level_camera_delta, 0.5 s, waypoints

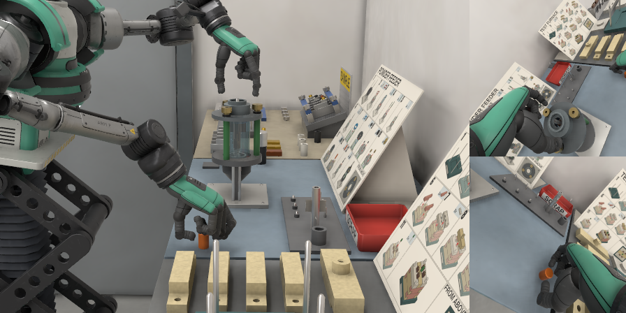R -54 464 1111, -1 100 0, 100 1 -1, 17, tips 17 24 107, 17 69 108, 6 43 74, -10 39 65, -22 39 59. L 9 227 1403, 1 100 0, -87 1 50, 46, tips 15 -5 124, 15 -89 125, 6 -43 74, -10 -40 67, -21 -39 59. Base. Camera 475, 0 26 97, 100 -1 0

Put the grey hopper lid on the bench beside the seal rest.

R501439500t500500500i500500500m500500500r500501500l500500500 L500536499t500500500i500500500m500500500r500500500l500500500
